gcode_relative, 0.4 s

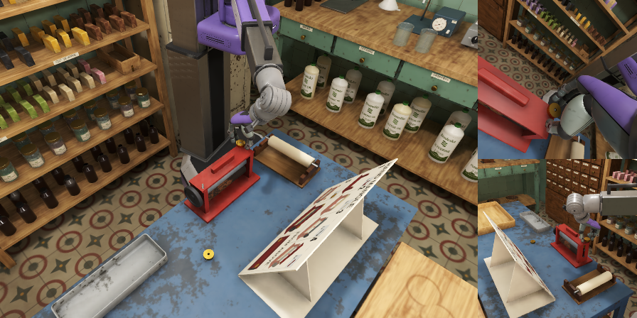R 363 -501 145, 3 -2 -100, -98 21 -4, 38, tips 15 21 122, 24 74 123, 6 74 123, -9 32 78, -18 32 70. Base. Camera 747 -1151 852, -36 60 -72, 85 53 2

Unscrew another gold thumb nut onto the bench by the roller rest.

G91 G1 X-0.8 Y-0.4 Z0.4 A0.4 B0.0 C0.4 S28.2
M100 (thumb) 0.0 5.5 0.0
M100 (index) -0.5 -3.8 0.2
M100 (middle) 0.0 -4.0 0.0
